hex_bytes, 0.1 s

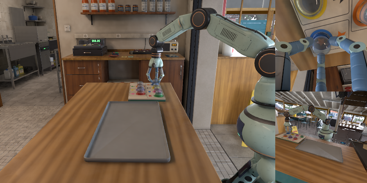R 115 339 1346, -1 100 0, -72 -1 69, 36, tips 0 -25 147, 23 13 147, -22 13 147. Base. Camera 389, 0 30 96, 100 1 0

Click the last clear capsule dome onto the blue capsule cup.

8017FF80B800800800DB3800800800800800800800800800800800800
